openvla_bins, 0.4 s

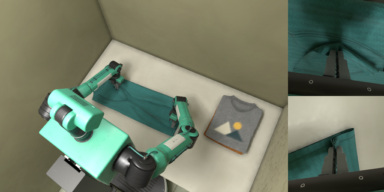R 199 202 1845, -15 79 59, -50 46 -74, 4. L -201 -66 2019, -1 63 78, 86 40 -32, 3. Base. Camera 1792, -13 -43 -89

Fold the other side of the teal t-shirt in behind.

128 128 128 128 128 128 0 131 123 130 123 126 130 0 128 128 128
